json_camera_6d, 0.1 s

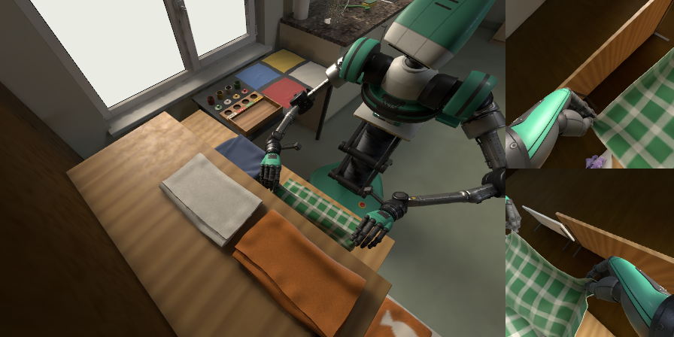R 83 73 872, -5 100 1, -12 0 -99, 0, tips 17 52 123, 22 63 126, 3 45 125, -13 47 121, -28 49 109. L 334 230 740, -62 78 6, 51 35 79, 0, tips 13 -49 122, 22 -52 126, 2 -51 128, -12 -47 122, -28 -49 109. Base. Camera 949, -6 -58 -81
{"right": {"position": [0.083, 0.073, 0.872], "rotation": [0.991, 0.052, -0.119, -0.120, 0.001, -0.993], "gripper": 0.000, "thumb": [0.017, 0.052, 0.123], "index": [0.022, 0.063, 0.126], "middle": [0.003, 0.045, 0.125], "ring": [-0.013, 0.047, 0.121], "little": [-0.028, 0.049, 0.109]}, "left": {"position": [0.334, 0.230, 0.740], "rotation": [-0.596, -0.520, 0.612, 0.508, 0.346, 0.789], "gripper": 0.000, "thumb": [0.013, -0.049, 0.122], "index": [0.022, -0.052, 0.126], "middle": [0.002, -0.051, 0.128], "ring": [-0.012, -0.047, 0.122], "little": [-0.028, -0.049, 0.109]}, "base": [0.000, 0.000, 0.000]}

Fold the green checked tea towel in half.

{"right": {"position": [0.090, 0.070, 0.883], "rotation": [0.992, 0.051, -0.117, -0.118, 0.005, -0.993], "gripper": 0.000, "thumb": [0.018, 0.067, 0.116], "index": [0.020, 0.049, 0.121], "middle": [0.005, 0.040, 0.122], "ring": [-0.013, 0.047, 0.122], "little": [-0.028, 0.049, 0.109]}, "left": {"position": [0.342, 0.226, 0.752], "rotation": [-0.596, -0.519, 0.613, 0.508, 0.347, 0.788], "gripper": 0.000, "thumb": [0.017, -0.062, 0.116], "index": [0.020, -0.037, 0.120], "middle": [0.005, -0.041, 0.122], "ring": [-0.012, -0.047, 0.122], "little": [-0.028, -0.050, 0.109]}, "base": [0.000, 0.000, 0.000]}
